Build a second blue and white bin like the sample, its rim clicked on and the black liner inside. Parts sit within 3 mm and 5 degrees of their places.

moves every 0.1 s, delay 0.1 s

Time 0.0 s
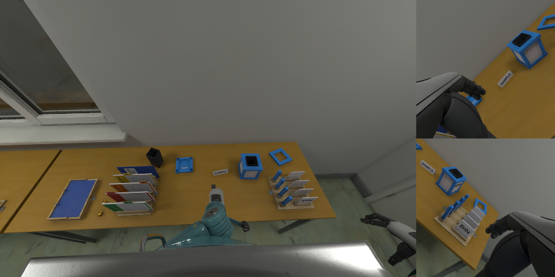C550 R645650272500600500496500600096t515488623i521606624m504606625e593597205 L511661302500600500505500400096t515512623i521394624m504394625e449612240 E498550

hold
Rm500498500
Ri498500500m500481499
Ri496500500m500456485
Ri495500500m501445462
Rm502460457
Ri498500500m502483470
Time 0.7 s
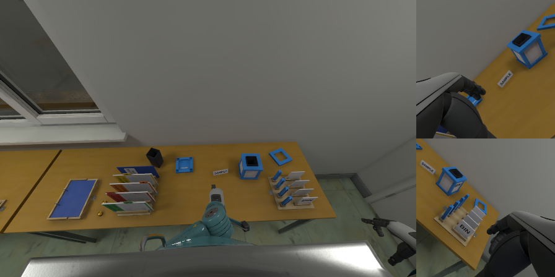C550 R645650272500600500496500600073t515488623i516604624m505547591e593597205 L511661302500600500505500400096t515512623i521394624m504394625e449612240 E498550

hold
Rm500499494
Ri500499500m500500495
Rt500506501i500494501 L498498503
Rt500511501i500489501 L494495507500499500500
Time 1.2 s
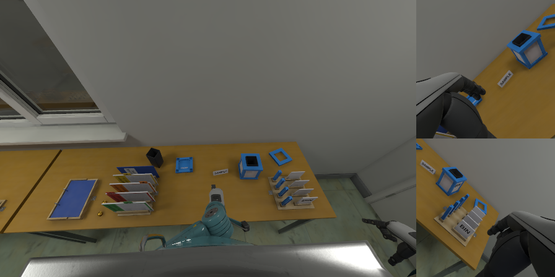C550 R645650272500600500496500600069t515489623i516602624m506543575e593597206 L511661303500600500504500400096t515512623i521394624m504394625e448612240 E498550

Rt500512501i500486501 L486489514
Rt500513500i500486500 L477483523500498500500
Rt500512500i500487500 L469477530500497500500
Rt500513500i500488500 L462472535500496500500
Rt500513500i500488500 L458469536500496500500
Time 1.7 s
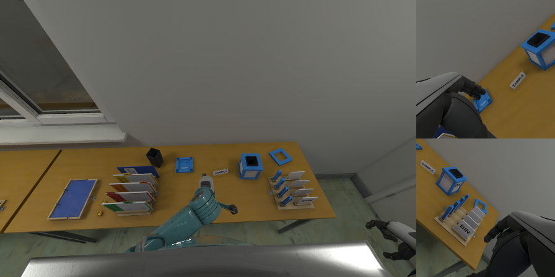C550 R645650272500600500496500600038t515509624i516581625m506543574e593597205 L497651315500600500509500400096t515512623i521394624m504394625e442612245 E498550

Rt500511500i500488500 L455468535500495500500e472493528
Rt500509500i500495500 L453468531500495501500e466490531
Rt500508500i500496500 L452467529500496501500e469489525
Rt500503499i500494499 L451467526500496500500e473490517
Rt501518495i502478494m500500497 L450467522500495500500e474490514
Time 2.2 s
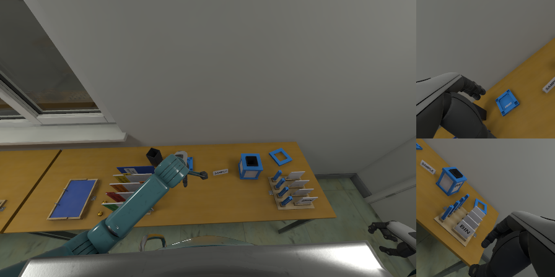C550 R645650272500600500496500600018t515523624i516569625m506543574e593597205 L473634331500600500517500401096t515512623i521394624m504394625e427607258 E498550

Rt500502500i499499500m500501500 L449467519500495500500e473489512
Rt501511498i501493498m500500499 L447467516500495500500
Rt500493502i499510503m500500502 L446467513500496500500
Ri499507502 L446468509500496501500
Rt499493502m500500501 L445468506500495501500
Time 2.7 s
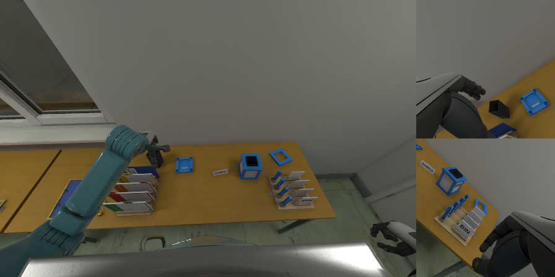C550 R645650272500600500496500600011t516528624i516565625m506544574e593597205 L444616339500600500525500403096t515512623i521394624m504394625e412600262 E498550

L444468503500495500500
L444468500500496500500
L444469497500496501500
L448472495500496501500
L454475494500496500500
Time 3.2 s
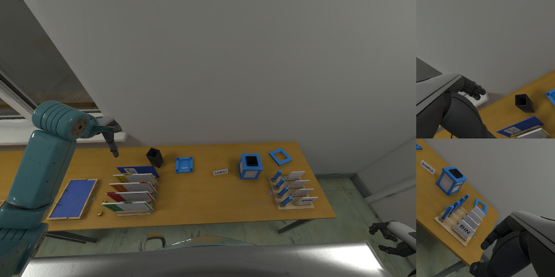C550 R645650272500600500496500600016t515525625i515568626m506544574e593597205 L415599339500600500532500405096t515512623i521394624m504394625e397592261 E498550

L465481495
L477488496500498500500
L488494498
hold
hold
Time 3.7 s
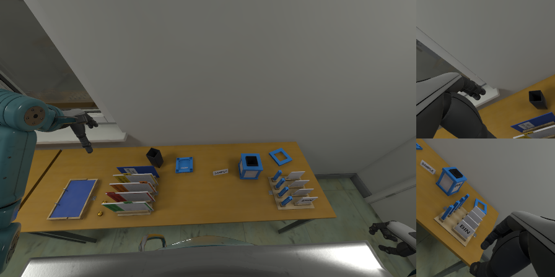C550 R645650272500600500496500600016t515525625i515568626m506544574e593597205 L404593337500600500535500406096t515512623i521394624m504394625e392588259 E498550

hold
R499500503
R494498515500499502500 L500500500
R487494535501497504500
R479489556501496505500
R470482573501496506500
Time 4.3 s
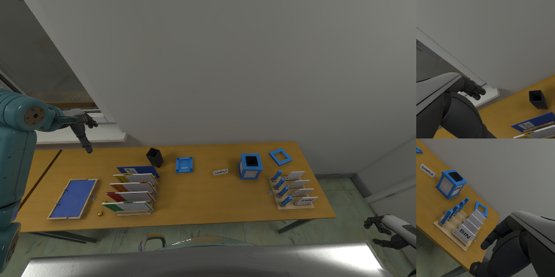C550 R641648282496600501493499600016t515525625i515568626m506544574e596598212 L404593337500600500535500406096t515512623i521394624m504394625e392588259 E498550

R463473582500495506500
R459464584499495504500e524499550
R458457580e525493552
R459453572499500499500e523489551
R463452560499502497500e521485549
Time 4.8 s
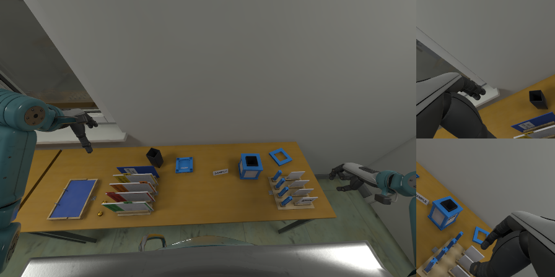C550 R620631324490599499486500599016t515525625i515568626m506544574e608597238 L404593337500600500535500406096t515512623i521394624m504394625e392588259 E498550

R470454549500503495500e519482543
R476459537501505495500e516481535
R483466526502505496500e513482526
R489475518502505497500e510486518
R494485510501503498500e506491510
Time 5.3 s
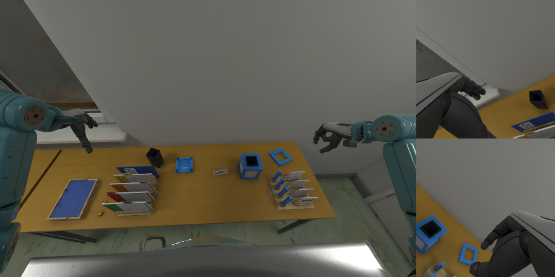C550 R607610345499600499493501600016t515525625i515568626m506544574e616588256 L404593337500600500535500406096t515512623i521394624m504394625e392588259 E498550

R497494504501501499500
hold
hold
hold
L500501500
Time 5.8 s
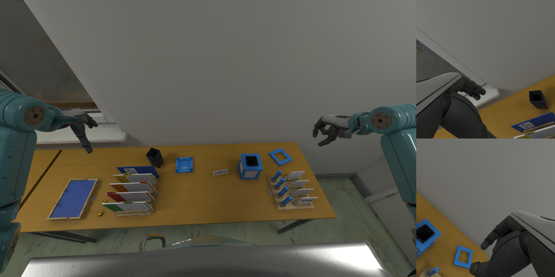C550 R606607347500600500495500600016t515525625i515568626m506544574e616587257 L404593337500600500535500406096t515512623i521394624m504394625e392588259 E498550

R500503500e502502500 L500504500e497501500
R500508500e503505499 L500508500e497506500
R500513500e503510499 L500513500e499512501
R501517500e502514500 L500516500e500517501
R500521500e502518499 L500521500e500521501
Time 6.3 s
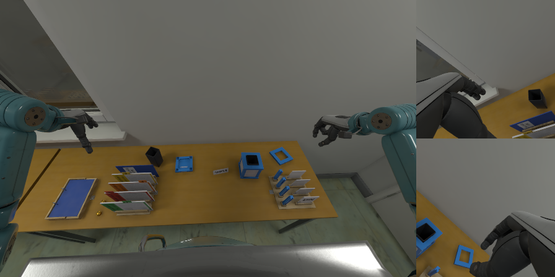C550 R606608346500600500495500600016t515525625i515568626m506544574e618586256 L404594337500600500535500406096t515512623i521394624m504394625e392588259 E498550

R500525500e502520499 L500525500e501523500
R500527500e501521498 L500527500e501524498
R500526500e501521499 L500525500e500523499
R500523500e502520500 L500522500e500522501
R500521500e502520500 L500521500e500522502
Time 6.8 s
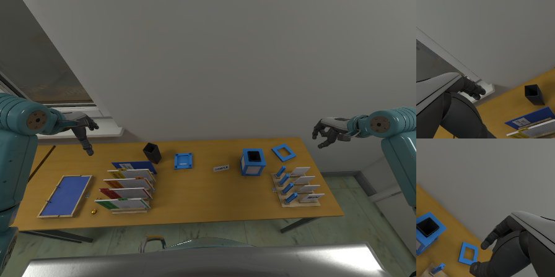C550 R606609346500600500495500600016t515525625i515568626m506544574e618585255 L404595336500600500535500406096t515512623i521394624m504394625e392589257 E498550

R500521500e502520500 L500521500e500521502
R500522500e501520500 L500522500499500500500e500522501
R500520500e501520501 L499521500e499521501
R500521500e501520501 L500521500e499521501
R500521500e502520501 L500521500e499522501
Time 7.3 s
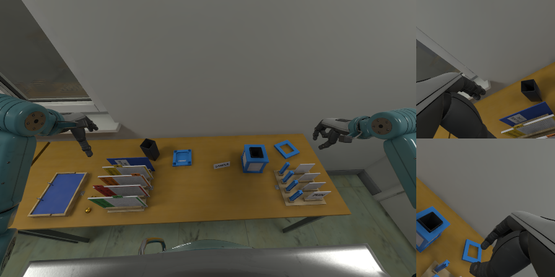C550 R606609344500600500495500600016t515525625i515568626m506544574e619585253 L404595335500600500535499406096t515512623i521394624m504394625e392589256 E498550

R500522500e502520501 L500522500e500523501
R500523500e502520500 L500522500e500523500
R500521500e502520500 L500521500e499522501
R500521500e502520501 L500521501e499522501
R500522500e501520501 L500522501e499522501
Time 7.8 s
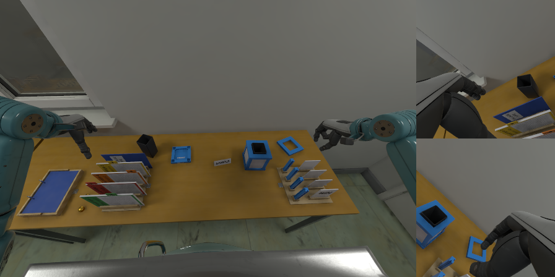C550 R607609342500600500495500600016t515525625i515568626m506544574e620584251 L404595333500600499535499406096t515512623i521394624m504394625e391589255 E498550

R500522500e501520500 L500522500e500522500
R500521500e502519500 L500522500e499522500
R500520500e502519501 L500521500e499522501
R500521500e502520501 L500521500e499522501
R500521500e502520501 L500520500e499522501
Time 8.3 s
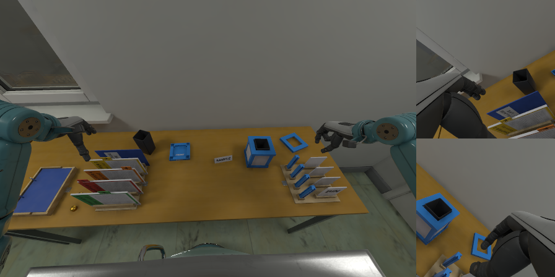C550 R607609340500600500495500600016t515525625i515568626m506544574e621583248 L404595330500600500535499406096t515512623i521394624m504394625e391589253 E498550

R500521500e502519501 L500521500e499522501
R500521500e502519500 L500521500e499522501
R500520500e502519500 L500520500e499522501
R500517500e503517501 L500517500e498520503
R500513500e504515502 L500513500e498518505
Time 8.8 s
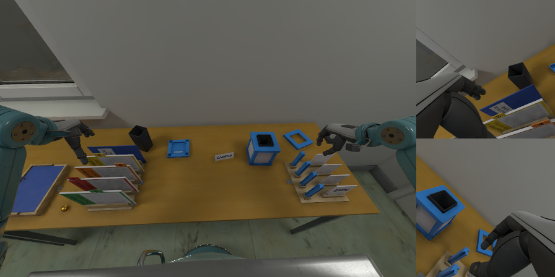C550 R607608337500600500495500600016t515525625i515568626m506544574e623582245 L404595327500600500535500406096t515512623i521394624m504394625e391589250 E498550

R500509499e503510501 L500509500e498513503
Re502503500
L500500499
hold
hold
